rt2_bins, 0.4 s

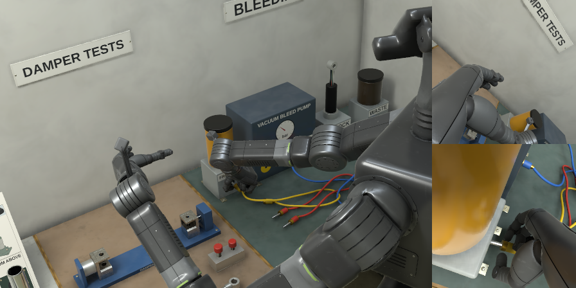R 612 -205 34, 34 6 -94, -40 -89 -20, 10, tips 17 29 106, 18 66 108, 7 43 71, -10 41 62, -22 39 56. L 588 142 387, 14 -97 -17, -96 -18 21, 96, tips 15 12 123, 21 -106 124, 4 -106 125, -13 -107 122, -28 -104 102. Base. Camera -274 889 1124, 55 -63 -54, -79 -61 -8

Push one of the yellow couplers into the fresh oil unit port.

0 126 131 132 124 117 131 227 128 128 128 128 127 128 127 129 131 128 128 129 128 128 129 128 128 128 128 128 128 0 128 128 128 128 128 128 128 128 128 128 128 128 128 128 128 128 128 128
